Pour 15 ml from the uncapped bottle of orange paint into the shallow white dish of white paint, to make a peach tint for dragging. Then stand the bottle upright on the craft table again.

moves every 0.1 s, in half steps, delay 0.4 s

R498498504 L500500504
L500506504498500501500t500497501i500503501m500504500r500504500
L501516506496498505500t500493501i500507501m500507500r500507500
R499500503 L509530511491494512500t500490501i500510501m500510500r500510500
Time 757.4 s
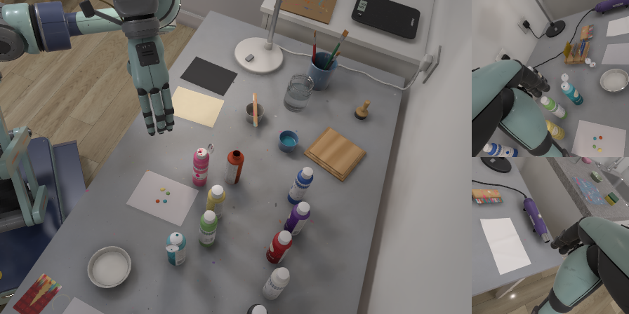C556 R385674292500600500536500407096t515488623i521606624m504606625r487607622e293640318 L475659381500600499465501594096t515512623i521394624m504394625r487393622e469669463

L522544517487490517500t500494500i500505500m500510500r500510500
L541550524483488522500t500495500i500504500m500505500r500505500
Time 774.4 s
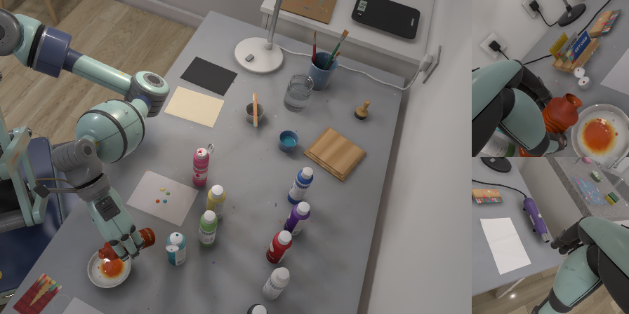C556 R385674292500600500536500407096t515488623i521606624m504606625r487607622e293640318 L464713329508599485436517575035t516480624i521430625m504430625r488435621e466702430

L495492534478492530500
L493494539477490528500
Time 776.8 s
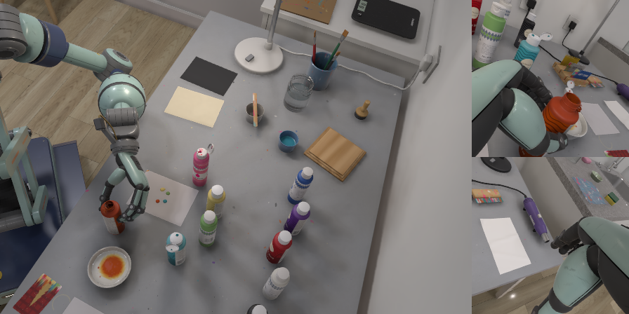C556 R385674292500600500536500407096t515488623i521606624m504606625r487607622e293640318 L457719351458546422413503549034t517480624i521430625m504430625r488435621e434731476

hold
hold
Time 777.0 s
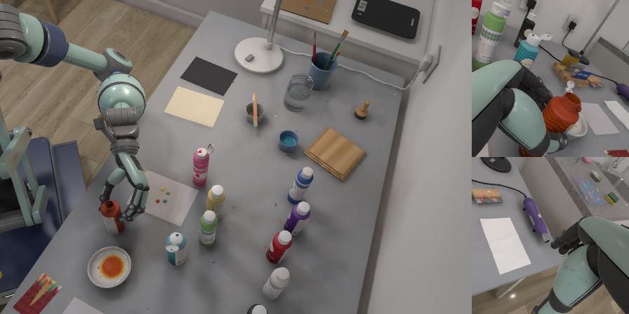C556 R385674292500600500536500407096t515488623i521606624m504606625r487607622e293640318 L457719351458546422413503549034t517480624i521430625m504430625r488435621e434732476

hold
hold
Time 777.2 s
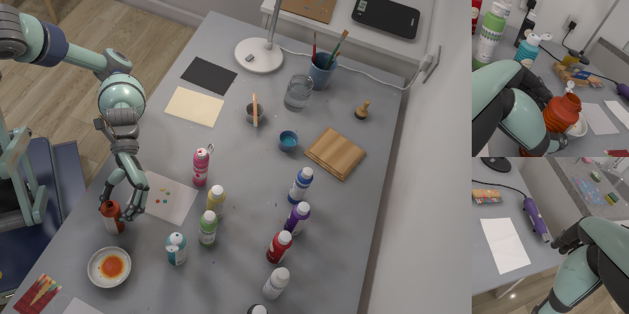C556 R385674292500600500536500407096t515488623i521606624m504606625r487607622e293640318 L457719351458546422413503549034t517480624i521430625m504430625r488435621e433732476

L499498503500500500500t498482496m500505499
hold
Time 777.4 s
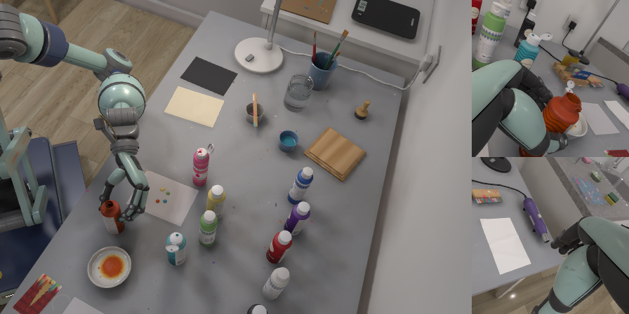C556 R385674292500600500536500407096t515488623i521606624m504606625r487607622e293640318 L457719351458546422413503549034t517480624i521430625m504430625r488435621e433732476

hold
hold
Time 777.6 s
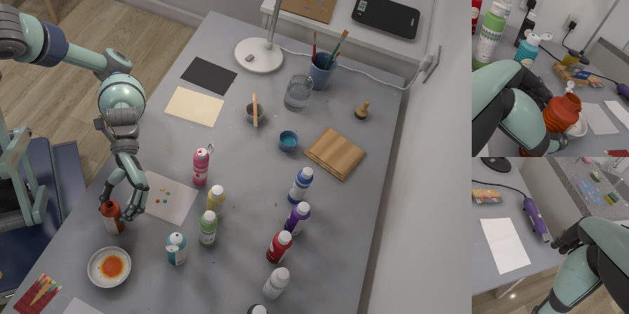C556 R385674292500600500536500407096t515488623i521606624m504606625r487607622e293640318 L457719351458546422413503549034t517480624i521430625m504430625r488435621e433732476

L499498503
hold
